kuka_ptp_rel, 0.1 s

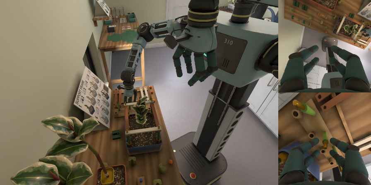R joints 69 61 -109 92 -105 53 -2, 420 -339 95, 0 0 -100, -76 -64 1, 26, tips 19 -21 131, 19 21 131, -19 21 131, -19 -21 131. L joints 142 37 -109 98 -48 99 -32, 405 138 594, 0 0 -100, 0 -100 0, 30, tips 19 23 131, 19 -23 131, -19 -23 131, -19 23 131. Torso joints 823. Base. Camera 676 389 834, -31 -69 -65, -89 45 -6

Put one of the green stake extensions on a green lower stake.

R: GRIP(25.5)
L: GRIP(29.9)
